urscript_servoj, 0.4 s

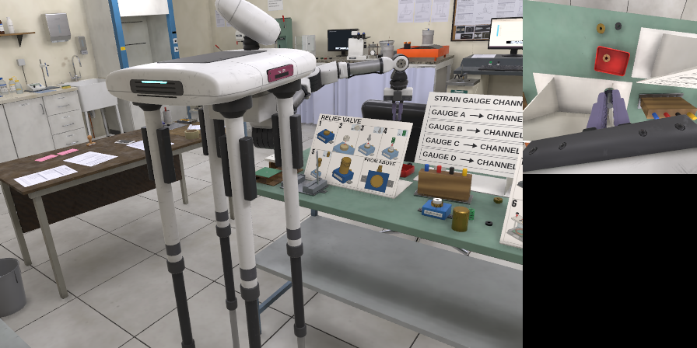R joints -6 114 94 70 66 95 -77, 760 -306 257, 0 0 -100, 22 -97 0, 11. Torso joints 673. Base. Camera -995 -805 696, 77 53 -35, 54 -84 -7
servoj([-0.1045, 1.9878, 1.6419, 1.2141, 1.1577, 1.6520, -1.3367])
rq_move(230)
set_torso([0.673])
set_base([0.000, 0.000, 0.0000])

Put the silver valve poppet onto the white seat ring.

servoj([-0.0515, 2.0443, 1.5055, 1.2731, 1.1292, 1.7683, -1.6270])
rq_move(238)
